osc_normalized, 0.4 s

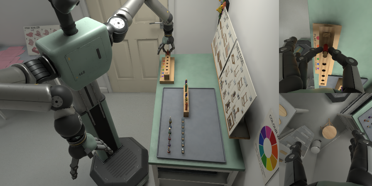R 488 -273 424, 0 0 -100, 0 100 0, 126, tips 0 -75 145, 23 74 147, 0 74 147, -23 74 147. L -26 754 130, -3 -2 -100, 79 61 -4, 12, tips 0 16 144, 23 -78 145, 0 -14 146, -23 -78 145. Base. Camera 932 -333 1114, -57 43 -70, 69 71 -12

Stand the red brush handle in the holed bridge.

[0.000, 0.000, 0.000, 0.000, 0.000, 0.000, -1.00, 0.000, 0.000, 0.000, 0.000, 0.000, 0.000, 0.000, 0.000, 0.000, 0.000, 0.000, 0.000, 0.005, -0.002, 0.094, 0.000, 0.000, 0.000, 0.68, 0.000, 0.036, 0.001, 0.000, -0.025, -0.012, 0.000, -0.041, 0.002, 0.000, -0.025, -0.013, 0.000, 0.000, 0.000]
